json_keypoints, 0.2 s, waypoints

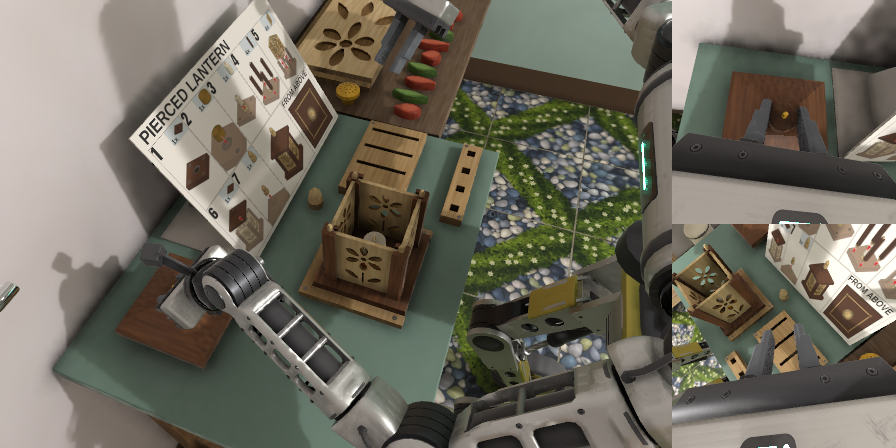R 460 -248 236, 34 56 -75, 86 -51 0, 26. L 674 192 82, 69 -13 -71, -19 -98 0, 33. Base. Camera 310 463 746, 20 -56 -80, -95 -31 -2
{"right": {"points": [419.5, -315.2, 326.7, 440.4, -235.8, 236.2, 480.0, -259.6, 236.3]}, "left": {"points": [590.5, 207.6, 167.5, 668.6, 166.0, 82.3, 678.4, 218.0, 82.3]}, "base": [0.0, 0.0, 0.000]}

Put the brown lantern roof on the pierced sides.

{"right": {"points": [419.0, -315.3, 326.9, 440.0, -235.9, 236.4, 479.6, -259.7, 236.5]}, "left": {"points": [571.1, 205.7, 205.9, 650.6, 168.9, 121.2, 658.5, 211.0, 121.1]}, "base": [-0.2, 0.0, 0.000]}
